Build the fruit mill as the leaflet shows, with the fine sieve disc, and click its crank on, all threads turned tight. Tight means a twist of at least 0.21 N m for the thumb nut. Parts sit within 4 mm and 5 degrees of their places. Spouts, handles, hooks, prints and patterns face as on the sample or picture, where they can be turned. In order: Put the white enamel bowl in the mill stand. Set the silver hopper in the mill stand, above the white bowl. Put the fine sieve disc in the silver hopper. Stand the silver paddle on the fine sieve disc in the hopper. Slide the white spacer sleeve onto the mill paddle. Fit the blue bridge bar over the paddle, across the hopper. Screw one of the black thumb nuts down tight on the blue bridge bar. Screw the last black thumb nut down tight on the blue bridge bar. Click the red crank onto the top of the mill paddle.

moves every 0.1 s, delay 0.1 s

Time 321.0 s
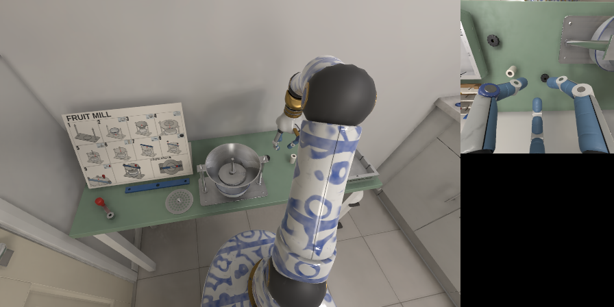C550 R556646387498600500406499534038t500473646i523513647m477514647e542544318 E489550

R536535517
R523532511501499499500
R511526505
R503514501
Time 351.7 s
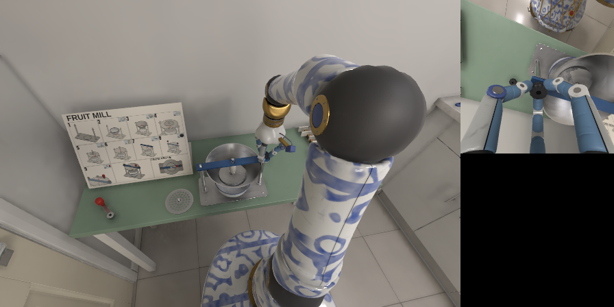C550 R533634365499600501400499508023t500483646i518510646m483511646e536532293 E489550

R500500501499554501500
R501500501499554501500
R500501501500553500500i474487484m523484485
R500500501500554500500
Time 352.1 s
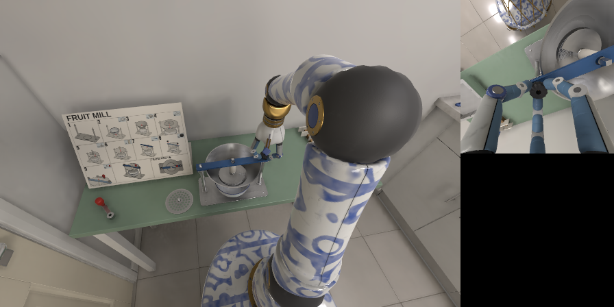C550 R533634365499600501437499577023t500483646i519509646m483511645e535532293 E489550

R501500501500554501500
R501501501500554501500
R501500501500554500500
R501500501499554500500
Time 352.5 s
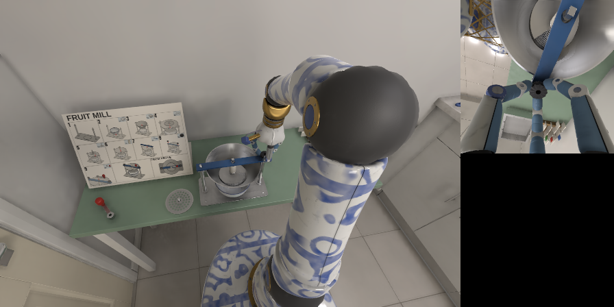C550 R533634365499600501511499599023t500482646i518509646m483510645e534532293 E489550

R501500501499554501500
R501500501500554501500
R501500501500554500500
R501500501499554500500
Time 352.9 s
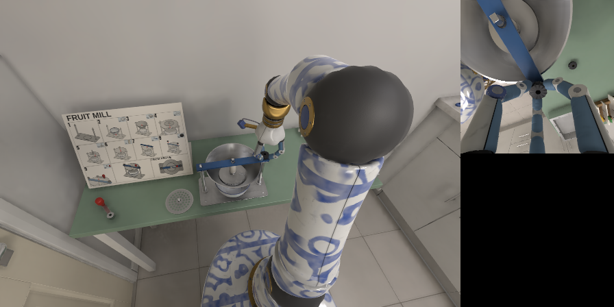C550 R532634365499600501579500561023t500482646i518509646m483510645e533532293 E489550

R501500501499554500500
R501500501500554500500
R501500501500554500500
R501500501499553500500
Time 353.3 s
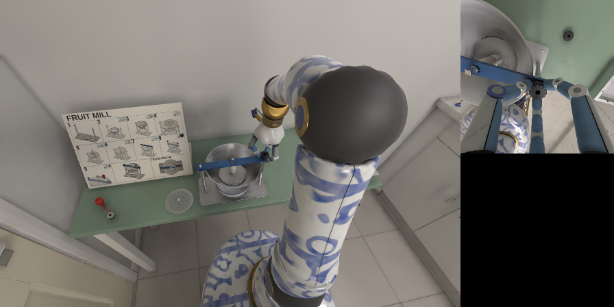C550 R532634365499600502599501486023t500482646i517510645m482510645e531532293 E489550

R501500501499553500500
R501500501500553500500
R501500501500550500500
R501500500500531501500
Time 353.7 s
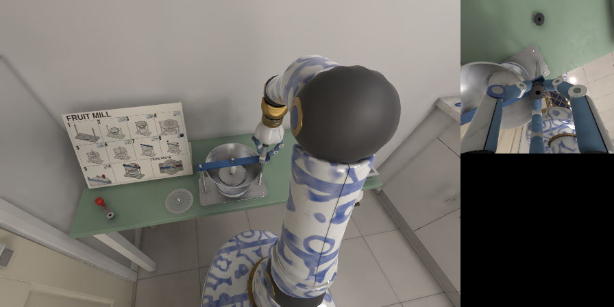C550 R532634365500600502559501419023t500482646i517510645m482510646e530532293 E489550

R501500500500511500500
hold
hold
Rt500515492i481489489m520490489
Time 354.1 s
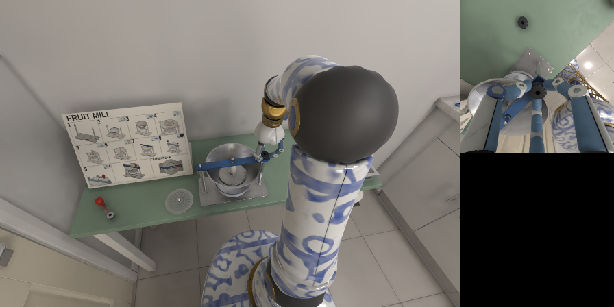C550 R533634365500600502534502406023t500482646i517510645m482509646e530532293 E489550

Rt500505498i493496497m507496497
Rt500499500i501500500m499500500
Rt500499500i501501500m499500500
Rt500499500i502501500m499501500
Rt500498500i502501500m499501500
Rt500497500i503502500m498502500
Ri502501500
Rt500497500i501500500
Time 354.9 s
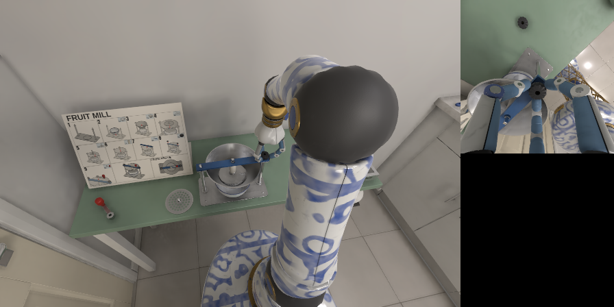C550 R533634365500600502534502406031t500478647i520512646m478511646e530532293 E489550

Rt500497500m500501500
Ri501500501
hold
R500500500500497500500
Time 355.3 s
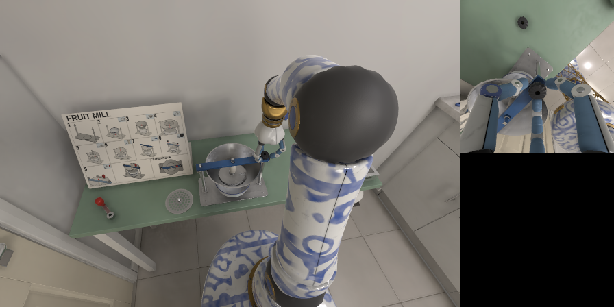C550 R533634365500600502534502406035t500475647i522513646m478513646e530532293 E489550

R500500500500478500500
R500500500500458500500
R500500500500449500500
R500500500501447500500
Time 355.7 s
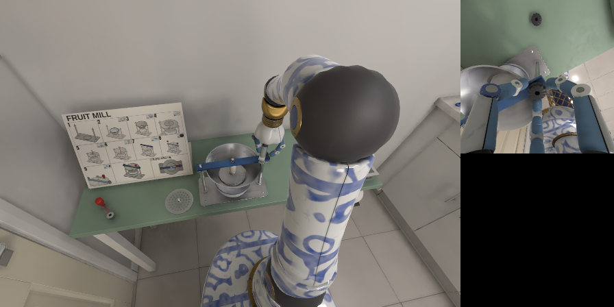C550 R532635365500600501569501428036t500474647i522513647m478513646e530532293 E489550

R500499500501446500500
R500499500501446500500
R500500500501447499500
R501500500501447499500
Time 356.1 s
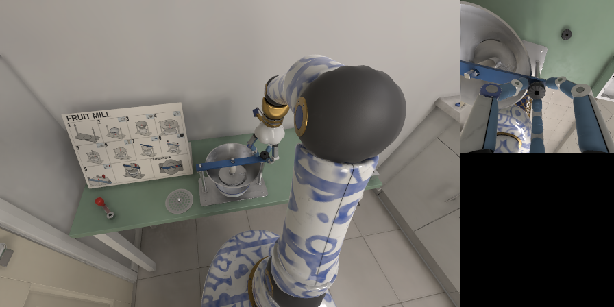C550 R532634365499600502600501501036t500474647i522513647m478513646e531532293 E489550

R501500500500447500500
R500500500500447500500
R500500500501447500500
R500500499501447500500
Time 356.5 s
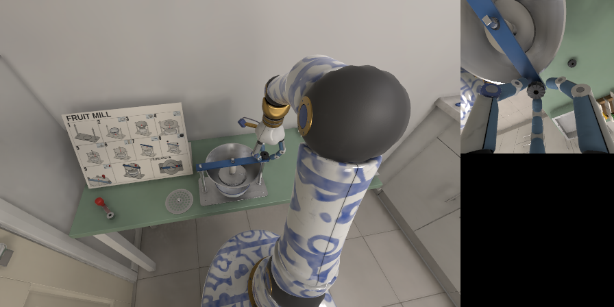C550 R533635365499600502569499572036t500474647i522513647m478513646e532532293 E489550

R500500499500447499500
R500500500500447499500
R500500500501447500500
R500500500501446500500
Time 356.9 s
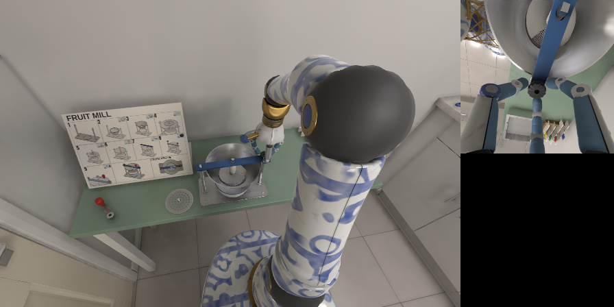C550 R533635365499600501496499600036t500474647i522513647m478513646e533532293 E489550

R500499500501446499500
R501499500500447499500
R500500500500447500500
R500500500501447500500
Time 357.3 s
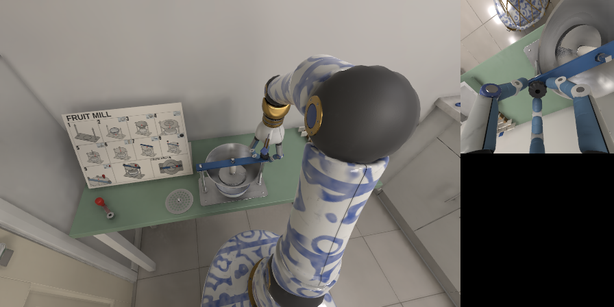C550 R533634365499600501425499567036t500474647i522513647m478513646e534532293 E489550

R500500500501447500500
R500500500501447499500
R500500500501447499500
R500499500501447499500
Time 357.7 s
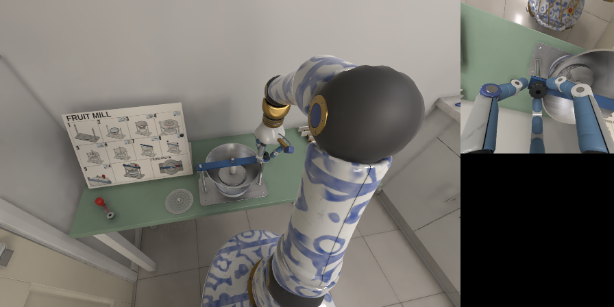C550 R533635365499600501400499493036t500474647i522513647m478513646e535532293 E489550

R500500499500447500500
R500500500500447500500t500503500i497498500m502499500
R500500500501447499500t500505500i496497500m504498500
R500499500501450499500t500505500i495497500
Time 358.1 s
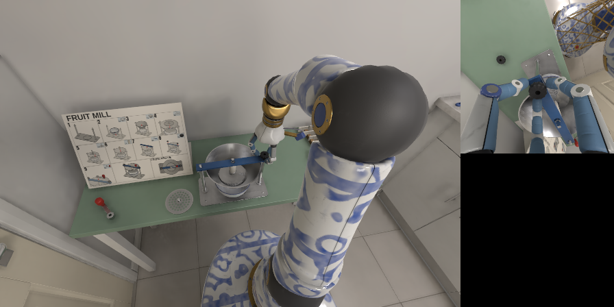C550 R533635365499600501436500423033t500476647i521512647m478512646e536532293 E489550

R501499500500469500500t500505500i495497500m504498500
R501500500500493500500t500501500i499499500m501500500
R500500500500520500500t500508496i489493494m512494495
R500500500500542500500t500515492i480488488m521489488
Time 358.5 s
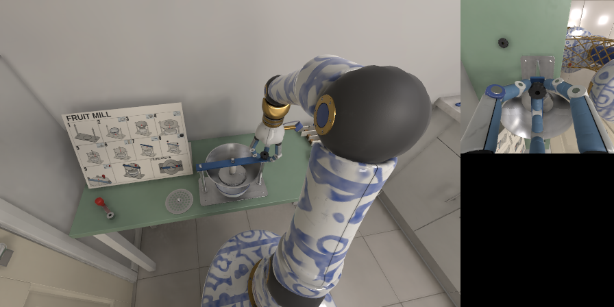C550 R533634365500600501463501407027t500479647i518510647m480512647e537532293 E489550

R500500500500552501500t500517491i477488486m522487487
R500500500500553501500t500518491i474488484m523485485
R500500500499553501500t500519490i471488482m525483483
R500499500499554500500t500520489i470488481m526482482
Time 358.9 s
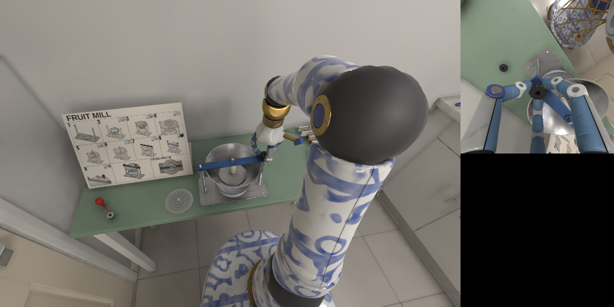C550 R533635365499600502409500458023t500482645i518507646m482512646e536532293 E489550

R500499500499554500500
R500499501499553501500i470489481
R500499501499553501500
R500499501500553500500
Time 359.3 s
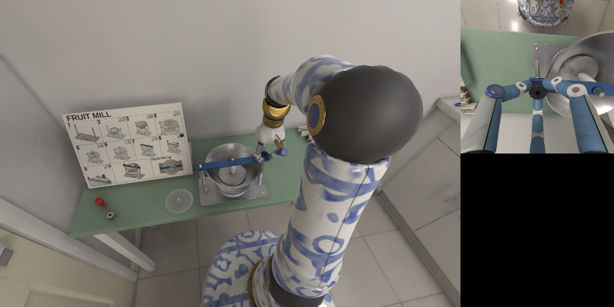C550 R533635365499600501407499537023t500482645i518508646m483511646e535532293 E489550

R500499501500553500500
R500499502499554500500i469490480
R500500502499554501500
R501499502500553501500
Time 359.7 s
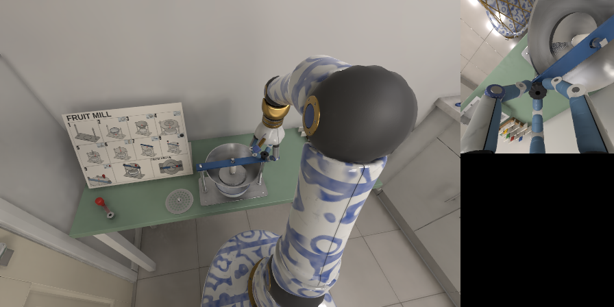C550 R532635365499600501462499592023t500482645i518507646m482511646e534532293 E489550

R501499501500553500500
R501500501500554500500i469491481
R502499501500554500500
R502499501499553501500
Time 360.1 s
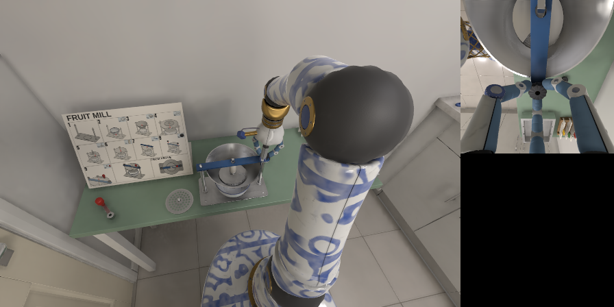C550 R532635365499600502540499592023t500482645i517508646m482510646e533532293 E489550

R502500501499553501500
R502499501500553500500
R502499500500553500500
R502500500500554501500
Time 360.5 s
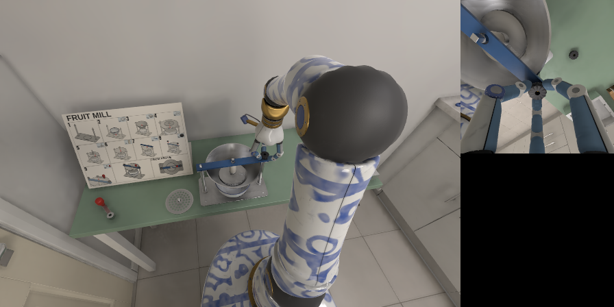C550 R532635365500600502594500535023t500482645i517508646m482510646e532532293 E489550

R502500500499554501500
R502499499499553500500i469491481
R502499499499553500500
R501500499499554500500
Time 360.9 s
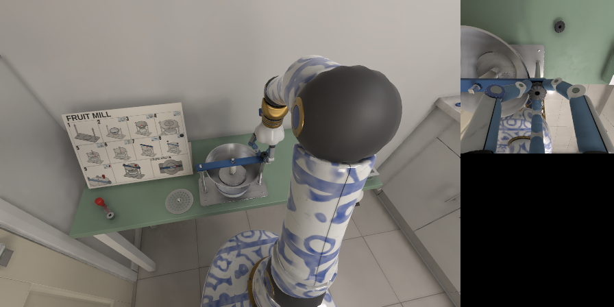C550 R532635365500600501590501457023t500482645i517509646m481510646e531532293 E489550

R501500499499554500500
R501499499500550500500t500515493i476493487m522488488
R500499499500532500500t500505498i492497497m508496497
R500500499500512500500t500499500i501500500m501500500
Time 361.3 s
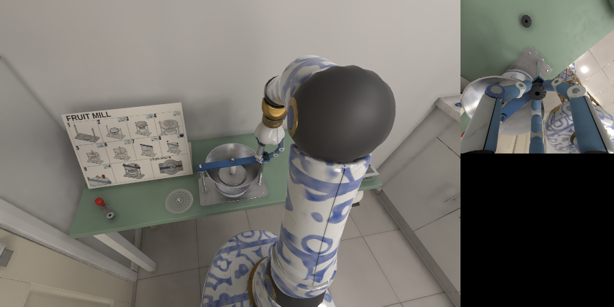C550 R533635365500600502537502407024t500482645i516510646m480510646e529532293 E489550

R500500499t500499500i501500500m500501500
R500500499500500500500t500499500i501501500m499500500
Rt500498499i501501499m498501499
Rt500498499i502502499
hold
R500499500500497500500i501501500
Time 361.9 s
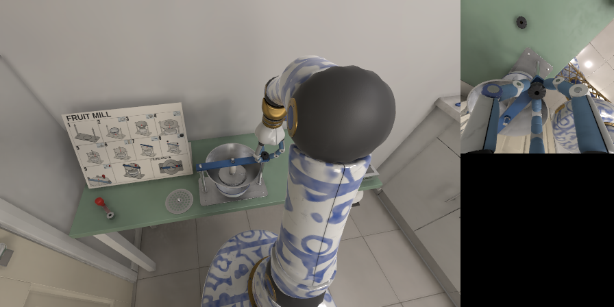C550 R533635365500600501532501405030t500478645i519510646m478511646e529532293 E489550

R500499500500478500500t500499501i502502501m500500501
R500500500501458500500t500498501m500501501
R500500500501449500500t500498501
R500500500501447499500
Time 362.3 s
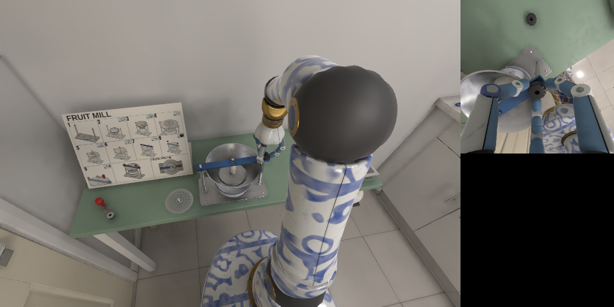C550 R533635365499600502561502420034t500476646i521512646m477512646e530532293 E489550

R501500500501446499500
R500500500500446500500t500499500
R500500500500447500500
R500500500501447500500
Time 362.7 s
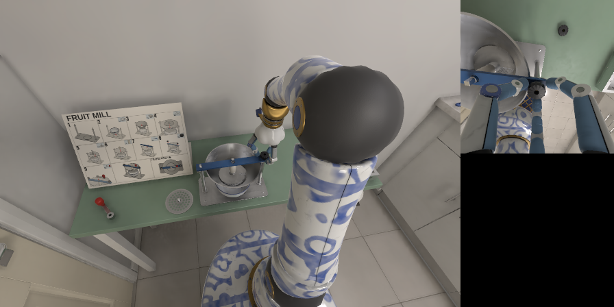C550 R533635365499600502599501489035t500475646i522513646m478512646e531532293 E489550

R500499500501447500500
R500499500501447499500
R500500500500447499500
R500500500500447500500
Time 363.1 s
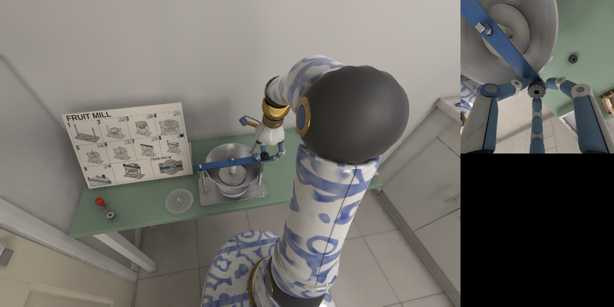C550 R533635365499600502577499563035t500474646i522513646m478512646e532532293 E489550

R501500500501447500500
R500500500501447500500
R500500500500447499500
R500500500500446499500
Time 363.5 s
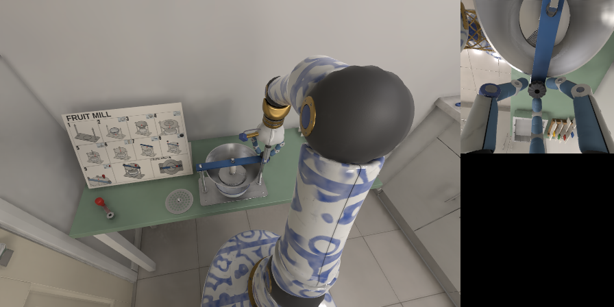C550 R533635365499600502508498600035t500474646i522513646m478512646e533532293 E489550

R500500500501446500500
R501500500501447500500
R500500500501447499500
R500500500501447499500
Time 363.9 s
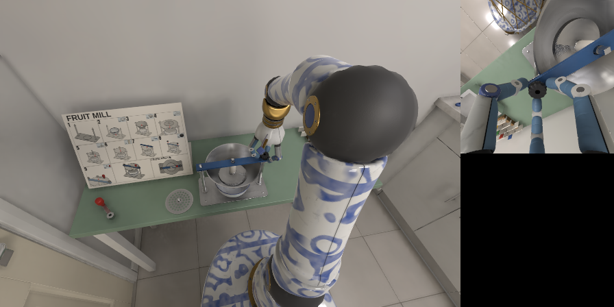C550 R533635365499600501434498575035t500474646i522513646m478512646e534532293 E489550

R500499500500447500500
R500499500500447500500
R500500500501447499500
R500500500501447499500
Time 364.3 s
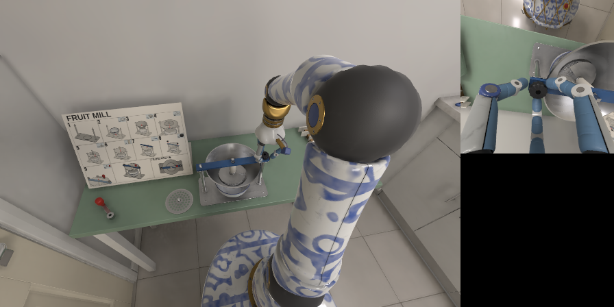C550 R533635365499600501400499505035t500474646i522513646m478512646e535532294 E489550

R500500500501447500500
R500500500501447500500t500502500i498499500m502499500
R500499500501446499500t500504500i496498500m504498500
R500499500500450499500m504498500
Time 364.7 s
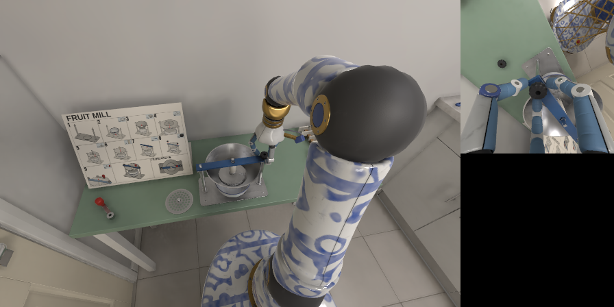C550 R533635365499600501427500431035t500475646i522512646m478512646e536532293 E489550

R500500500500469500500t500504500i496498500m504498500
R501500500500493500500t500504500i496497500m504498500
R500500500500521500500t500504501i500499500m500501500
R500500500500542500500t500503499i495497498m506497498
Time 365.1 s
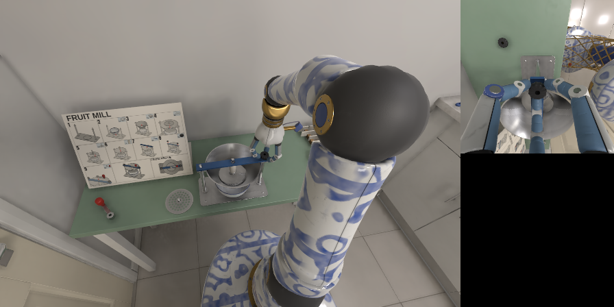C550 R533635365500600501465501406027t500479646i518511647m480510647e537532294 E489550

R500500500500552500500t500511494i483491491m517490491
R500500500499553501500t500519489i473486483m526483483
R500500500499553501500t500522488i470485480m528482480
R500500500499554500500t500521488
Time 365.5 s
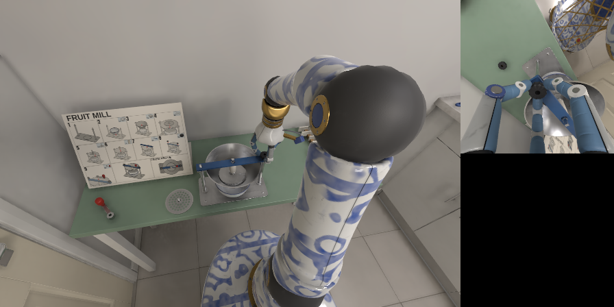C550 R533635365499600501413500451023t500481646i518509646m483511646e536532294 E489550

R500500500500554500500
R500499500500553500500i471486481
R500499501499553501500t500520489
R500500501499553501500
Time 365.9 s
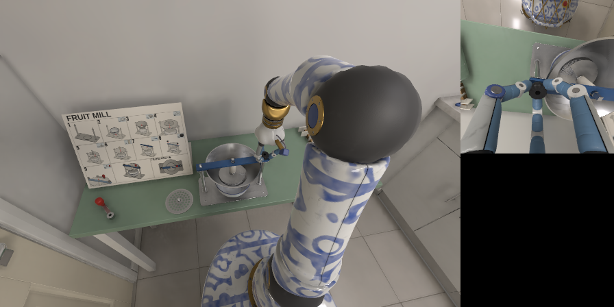C550 R533635365500600501404499529023t500482645i517509646m483510646e535532293 E489550

R500499501500553500500
R500499501500554500500
R501500501499554501500i470487481m526483482
R501500501499553501500
